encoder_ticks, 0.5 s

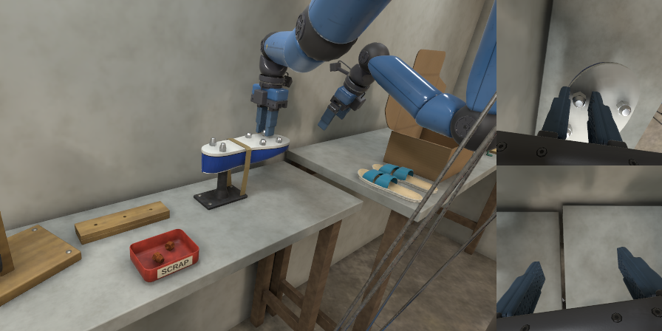R joints 25 -10 122 0 -84 156, 432 -383 193, 43 -21 -88, -7 -98 20, 94. L joints -41 46 42 0 -88 123, 536 -176 165, 0 0 -100, -99 13 0, 26. Torso joints 760. Camera 36 544 431, 55 -73 -40, -77 -64 10
2336,1937,3441,2046,1093,3821,94,1585,2570,2524,2046,1048,3450,26,760

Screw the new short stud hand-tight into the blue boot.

2336,1937,3441,2046,1093,3821,94,1585,2571,2524,2047,1047,3457,0,760
